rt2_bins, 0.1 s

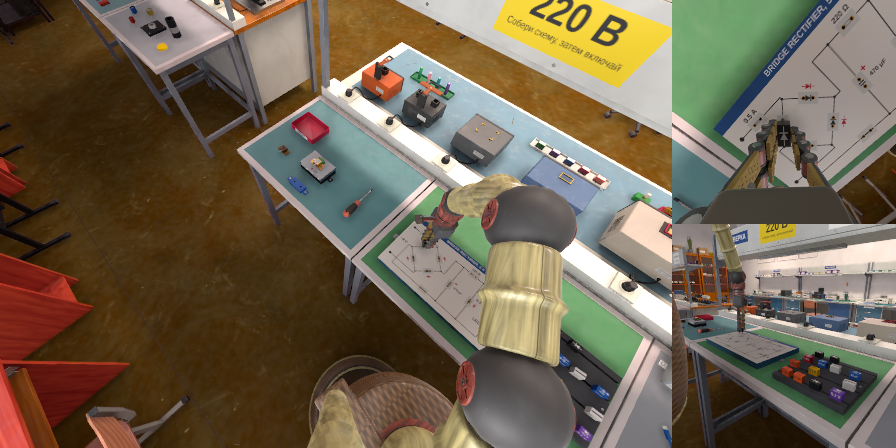R 537 397 83, -1 -1 -100, -58 -81 1, 19. Base. Camera 15 250 1053, 26 37 -89, 82 -57 0

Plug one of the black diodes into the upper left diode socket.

0 128 127 128 128 128 128 255 128 128 128
